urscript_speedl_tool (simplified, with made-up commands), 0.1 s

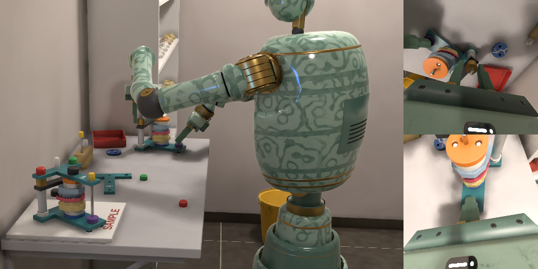R -61 594 1996, -62 78 3, 5 0 100, 0. L -192 523 1986, 0 100 0, -99 0 -14, 32. Base. Camera 1486, 1 28 96, 100 -3 0

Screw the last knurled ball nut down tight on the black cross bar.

right: speedl(in_tool([0.000, 0.000, 0.000, 0.00, 0.00, 0.00]), a=5)
right: rq_move(255)
left: speedl(in_tool([0.000, 0.000, 0.000, 0.00, -0.01, -0.17]), a=5)
left: rq_move(167)
set_base([0.000, 0.000, 0.00])
